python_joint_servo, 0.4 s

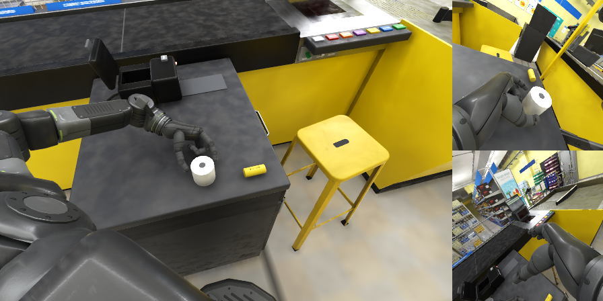R joints 112 22 -60 123 -125 88 -41, 386 81 474, 32 84 -44, 95 -31 9, 96, tips 15 -12 123, 21 106 124, 4 106 125, -13 107 122, -28 104 102. L joints 32 75 -54 89 152 -67 -35, 340 294 36, -51 -73 -46, -82 58 0, 44, tips 15 -6 124, 15 -87 125, 6 -44 74, -10 -40 66, -21 -39 59. Torso joints 273. Camera 85 43 527, 52 34 -79, 52 -86 -3
right.servo_j([1.947, 0.376, -1.047, 2.154, -2.184, 1.539, -0.712])
right.gripper.move(0.096)
right.move_thumb(0.015, -0.012, 0.123)
right.move_index(0.021, 0.106, 0.124)
right.move_middle(0.004, 0.106, 0.125)
right.move_ring(-0.013, 0.107, 0.122)
right.move_little(-0.028, 0.104, 0.102)
left.servo_j([0.555, 1.310, -0.935, 1.545, 2.655, -1.167, -0.614])
left.gripper.move(0.044)
left.move_thumb(0.015, -0.006, 0.124)
left.move_index(0.015, -0.087, 0.125)
left.move_middle(0.006, -0.044, 0.074)
left.move_ring(-0.010, -0.040, 0.066)
left.move_little(-0.021, -0.039, 0.059)
torso.move(0.273)

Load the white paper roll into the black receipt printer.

left.servo_j([0.533, 1.318, -0.938, 1.584, 2.658, -1.129, -0.623])
left.gripper.move(0.020)
left.move_thumb(0.016, -0.017, 0.124)
left.move_index(0.016, -0.076, 0.125)
left.move_middle(0.006, -0.043, 0.074)
left.move_ring(-0.010, -0.040, 0.065)
left.move_little(-0.021, -0.039, 0.058)
